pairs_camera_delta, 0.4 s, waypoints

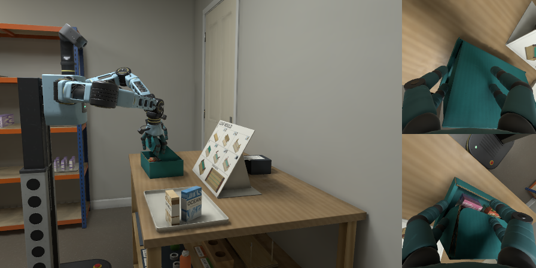R -228 73 1424, -8 93 37, -76 -29 57, 71, tips 19 -44 131, 19 44 131, -19 46 131, -19 -46 130. L -231 30 1626, 25 97 4, 67 -15 -72, 74, tips 19 45 131, 19 -45 131, -19 -46 131, -19 47 131. Base. Camera 414, 1 -99 -14

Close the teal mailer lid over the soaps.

R: position x=-3 y=+7 z=+1 rotation rx=+0.0 ry=-0.1 rz=-2.5 grip=+1 thumb thumb_x=+0 thumb_y=+0 thumb_z=+0 index index_x=+0 index_y=+0 index_z=+0 middle middle_x=+0 middle_y=-3 middle_z=+1 ring ring_x=+0 ring_y=+9 ring_z=+0 | L: position x=-3 y=+6 z=+0 rotation rx=+0.3 ry=-0.6 rz=-0.4 grip=+1 thumb thumb_x=+0 thumb_y=-1 thumb_z=+0 index index_x=+0 index_y=-1 index_z=+0 middle middle_x=+0 middle_y=+6 middle_z=+0 ring ring_x=+0 ring_y=-2 ring_z=+0 | base forward=+0 left=+0 turn_left=+0.0
